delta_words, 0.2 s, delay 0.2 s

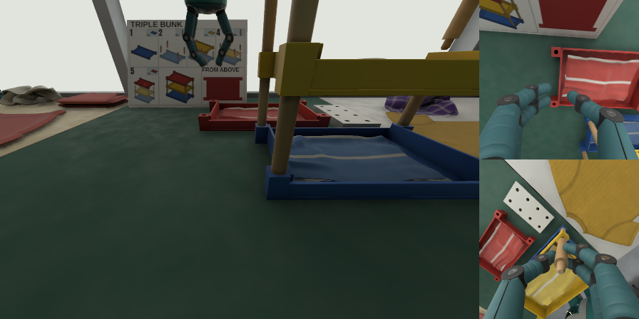R 323 -93 311, -3 100 5, 72 5 -70, 5, tips 0 -11 144, 12 14 146, -12 9 145. L -73 -2 469, 0 100 0, 100 0 0, 24, tips 0 21 146, 12 -20 147, -12 -20 147. Base. Head 0 32. Camera 146, 0 53 85, 100 0 0

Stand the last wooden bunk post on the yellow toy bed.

R down 15 close 5t500515493i500482491m500491496 L right 0 open 1t500500500i500500500m500500500 B500500500
